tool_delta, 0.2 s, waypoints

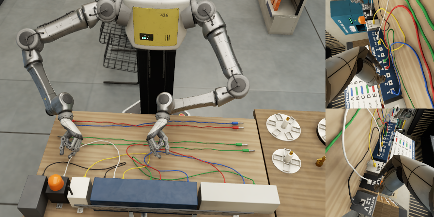R -390 1149 707, -34 48 -81, 92 -3 -40, 12, tips 15 30 134, 16 70 135, 7 47 80, -11 44 71. L 30 1152 717, 43 49 -76, 86 3 51, 11, tips 15 -31 134, 17 -70 135, 7 -47 80, -11 -43 71. Base. Camera 1246, 2 76 65, 100 -3 0

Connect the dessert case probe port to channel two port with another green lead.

R510489486514501507499t500500500i500500500m500500499r500500500 L490551515486500493501t500500500i500500500m500500500r500499499 B500500500
